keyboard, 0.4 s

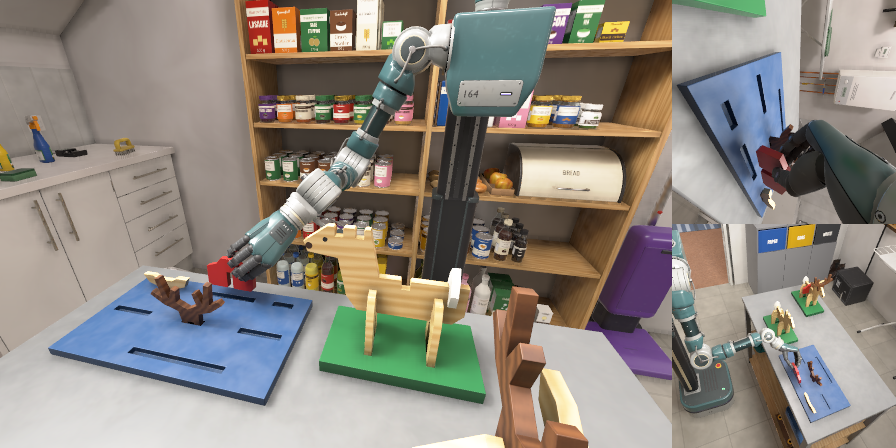R -188 337 520, -74 65 16, -16 5 -99, 7, tips 16 34 124, 21 58 126, 4 55 125, -13 52 122, -28 52 110. Base. Camera 425, 0 41 91, 100 0 0

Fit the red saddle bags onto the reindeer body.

> d47 r76 s20 i1 q13 x7
